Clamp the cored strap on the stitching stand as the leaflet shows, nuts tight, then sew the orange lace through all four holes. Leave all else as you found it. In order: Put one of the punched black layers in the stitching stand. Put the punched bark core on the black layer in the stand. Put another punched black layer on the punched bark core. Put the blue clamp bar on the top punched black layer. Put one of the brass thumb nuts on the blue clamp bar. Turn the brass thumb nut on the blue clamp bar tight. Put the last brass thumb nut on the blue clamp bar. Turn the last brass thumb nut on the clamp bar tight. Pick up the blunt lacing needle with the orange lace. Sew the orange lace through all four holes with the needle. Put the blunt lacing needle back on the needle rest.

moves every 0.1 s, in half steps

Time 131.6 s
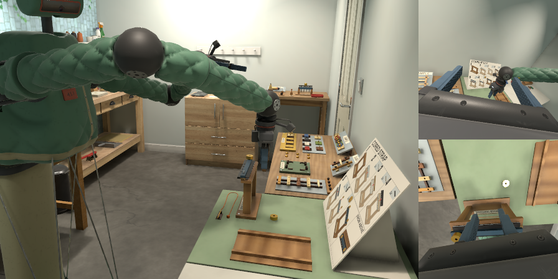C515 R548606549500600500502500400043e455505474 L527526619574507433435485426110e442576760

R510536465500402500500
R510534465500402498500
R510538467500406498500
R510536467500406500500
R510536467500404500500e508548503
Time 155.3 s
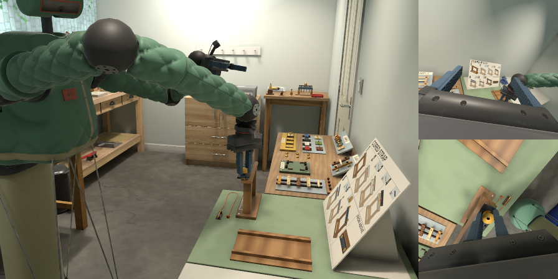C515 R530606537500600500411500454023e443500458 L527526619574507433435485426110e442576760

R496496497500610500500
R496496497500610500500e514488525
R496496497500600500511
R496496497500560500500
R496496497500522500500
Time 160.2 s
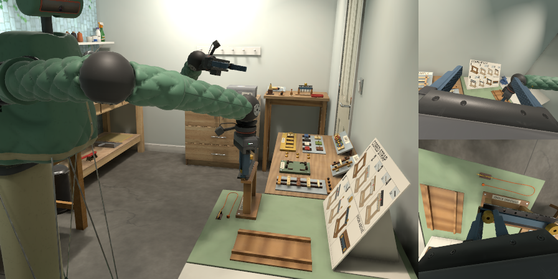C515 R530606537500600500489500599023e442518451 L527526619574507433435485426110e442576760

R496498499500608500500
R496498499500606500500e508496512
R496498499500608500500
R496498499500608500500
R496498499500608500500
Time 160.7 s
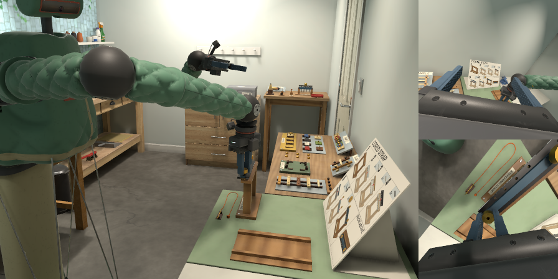C515 R530606537500600500577500563023e442515452 L527526619574507433435485426110e442576760

R496498499500608500500e512496514
R498496500500610500500
R498496500500610500500
R498496500498608500500e512494516
R498496500498608500500
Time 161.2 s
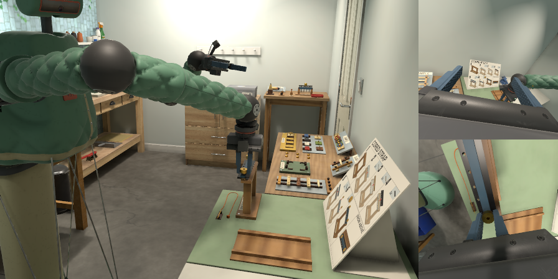C515 R530606537500600500594500466023e443512453 L527526619574507433435485426110e442576760

R498496500500608500500
R498496500500606500500e512492516
R498496500500608500500
R498496500500608500500
R498496500500610500500e512494516
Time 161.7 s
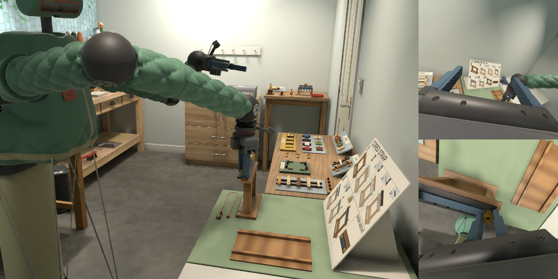C515 R529606537500600500522500402023e443508454 L527526619574507433435485426110e442576760

R498496500500606500500
R498496500500608498500
R498496500500608498500e511488518
R498496500500610500500
R498496500500610500500
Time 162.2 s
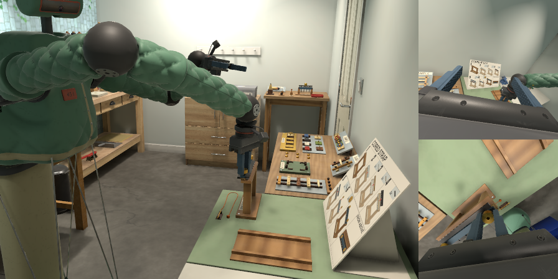C515 R529606538500600500429500430023e444503457 L527526619574507433435485426110e442576760

R498496498500608500500
R498496498500610500500e513484522
R498496498500610500500
R498496498498608500500
R498496498498598500511
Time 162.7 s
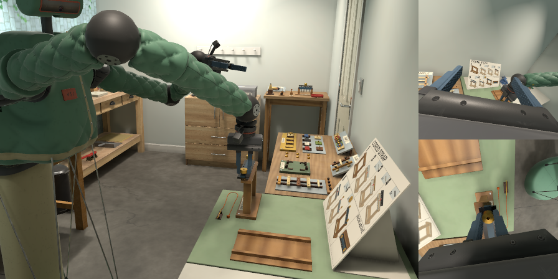C515 R530607538500600500401500513023e444496460 L527526619574507433435485426110e442576760

R498496498500564500500
hold
hold
hold
hold
R496498499500454500500
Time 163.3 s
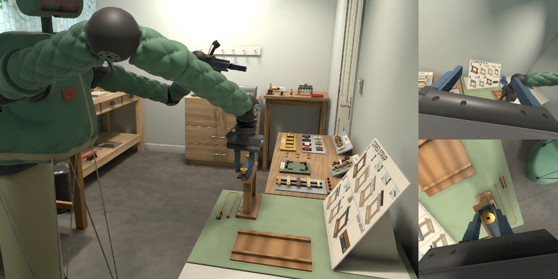C515 R530606538500600500407500537034e444495461 L527526619574507433435485426110e442576760

R496498499500410500500e510532500
R496500497500392500500
R498498498500392498500
R496498499500388500500e509534497
R496496499500392500500
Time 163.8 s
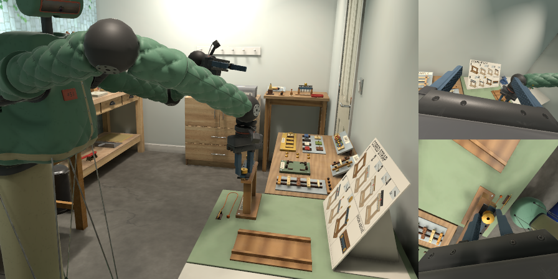C515 R530607538500600500420500441034e444501458 L527526618574507433435485426110e442576760

R498496500500392500500
R498498498500390500500e508530499
R498498498500392500500
R496498497500390500500
R496498499500390500500e508528501
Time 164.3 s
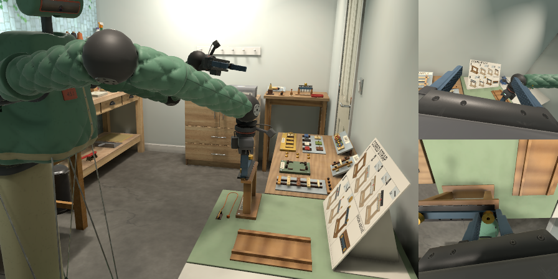C515 R530607537500600499509499400034e443507455 L527526619574507433435485426110e442575760

R496498499502390500500
R498496500502392500500e508524503
R498498498500392500500
R498498498500390500500
R496498499500390500500e508524503
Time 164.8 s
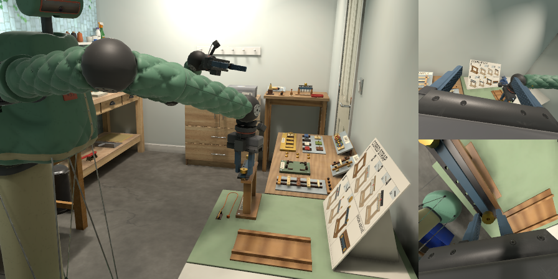C515 R530607538500600500585500447034e443511453 L527526619574507433435485426110e442576760

R496496497500390500500
R496496497500392500500e509522506
R498498500502390500500
R498498500502388500500e507518505
R496498497500390500500
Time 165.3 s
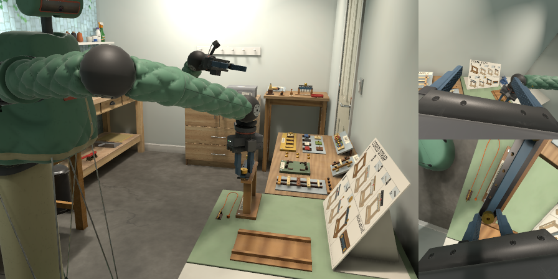C515 R530607537500600500584500554034e443514452 L527526619574507433435485426110e442576760

R498496500500390500500
R498498500500392500500e511522508
R498498498500388500500
R496498497500390500500e509518508
R496498499500392500500
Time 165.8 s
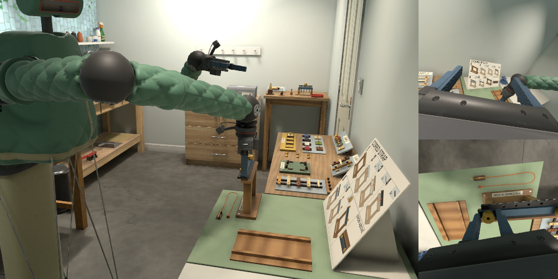C515 R530607537500600500498500600034e442517451 L527526619574507433435485426110e442575760

R496496499500392500466e511516510
R496496499500424500500
R498496498500466500500
R498498498
hold
hold
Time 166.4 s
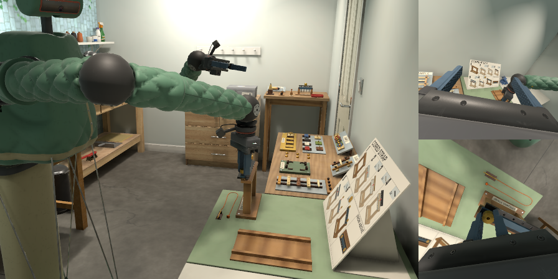C515 R530607537500600500454500589023e442518451 L527526619574507433435485426110e442576760

R498498500500546500500
R498498500500590500500e510502512
R498498500500606500500
R498498500500608498500e512496514
R498498500500608498500
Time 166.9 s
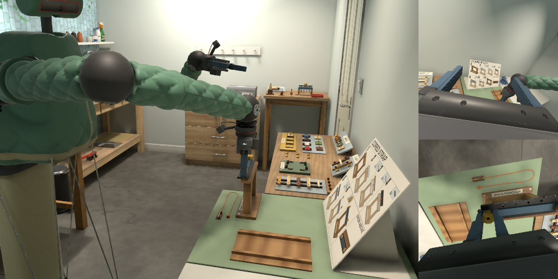C515 R530607537500600500524500597023e442517451 L527526619574507433435485426110e442575760

R498498500500608498500
R498498500500606498500e508496512
R498498500500608498500
R498498500500606498500
R498498500500606500500e512498514
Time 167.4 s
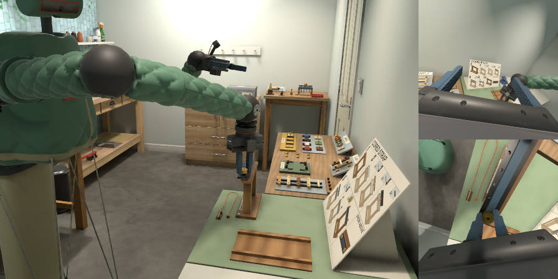C515 R530607537500600500595500531023e443514452 L527526619574507433435485426110e442576760

R498498500498606500500
R498496500498604500500
R498496500500608498500e510494514
R498496500500608498500
R498496500500606498500
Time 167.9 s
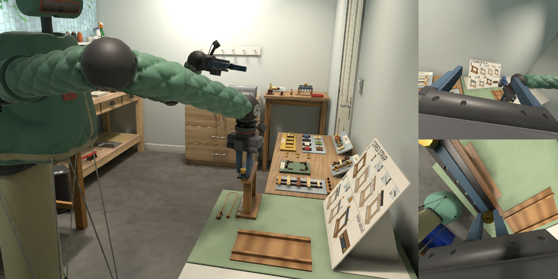C515 R530607537500600500578500437023e443510454 L527526619574507433435485426110e442576760

R498496500500606500500e512492516
R498496500498608500500
R498496500498606500500
R498496500500610498500
R498496500500612498500e512494516
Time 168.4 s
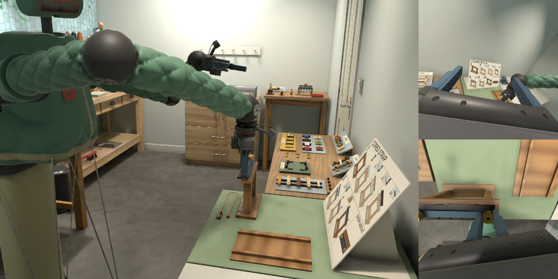C515 R530607537500600500492500400024e443507455 L527526619574507433435484426110e442576760

R496496499500612500500
R496496499500610500500e513488520
R496496499500612500500
R498496500500608500500
R498496500500608500500e513490520
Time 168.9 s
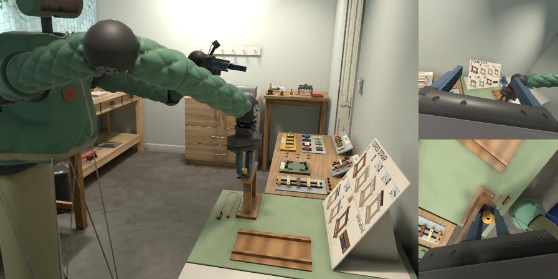C515 R529607538500600500411500455026e444501458 L527526619574507433435485426110e442576760

R498496498500608500500
R498496498500608498500
R498496498500602500500
R498496500500564500500e513494520
hold
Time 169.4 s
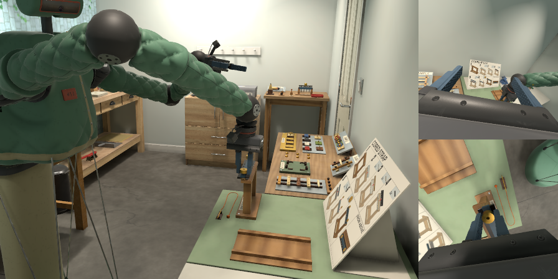C515 R530607538500600500407500536025e444496461 L527526619574507433435485426110e442576760

R496496497500506500500
hold
R496496497500502500511
hold
hold
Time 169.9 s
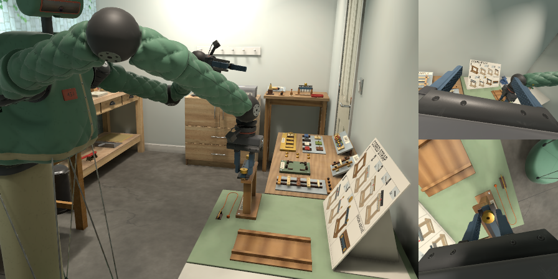C515 R530607538500600500409500541036e444495461 L527526619574507433435485426110e442576760

hold
hold
hold
Re510528500
Re507554485
Re504574476
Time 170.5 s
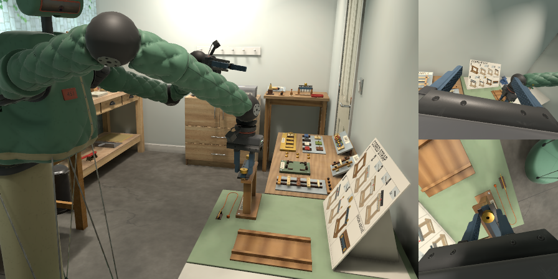C515 R530606538500600500409500541036e444499459 L527526619574507433435484426110e442575760

Re504578478
Re503580480
Re506578487
Re502580486
Re502578490
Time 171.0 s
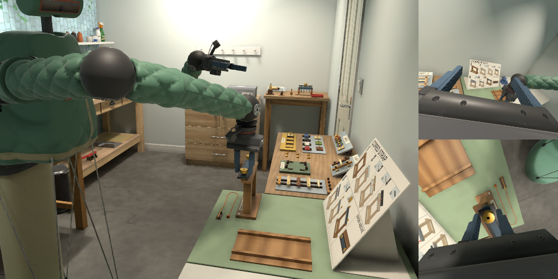C515 R530606537500600500409500541036e442518451 L527526619574507433435485426110e442575760

Re503582494
Re503582496
Re502578500
Re505576507
Re501580506
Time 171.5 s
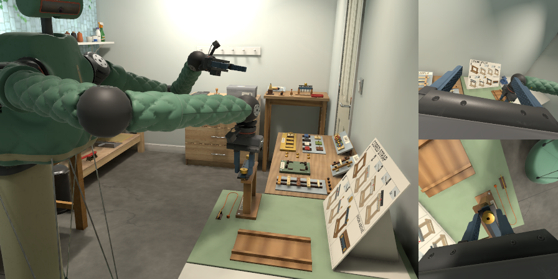C515 R529607537500600500409500541036e441537448 L527527619574507433435485426110e442576760

R498496500e502574511
Re504576515
Re500576514
Re501576518
Re502572523
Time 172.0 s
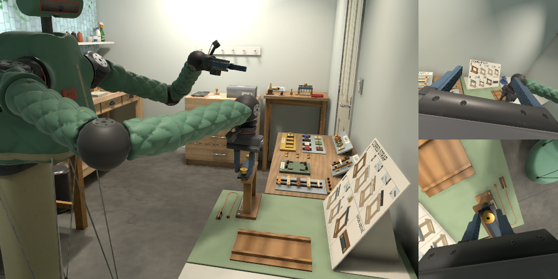C515 R530606537500600500409500541036e439556449 L527526619574507433435485426110e442576760

Re500574524
Re501574529
Re501568529
hold
hold
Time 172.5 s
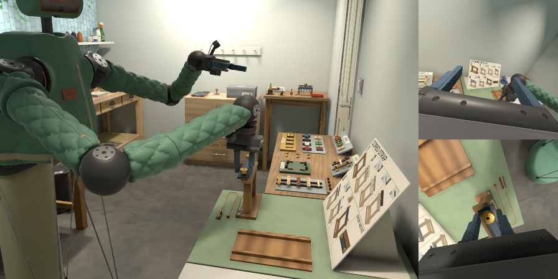C515 R530607538500600500409500541036e437572453 L527526619574507433435485426110e442576760

hold
hold
hold
L496494497498500498500
L497488493497500495500
L498482489495502493500e510506489
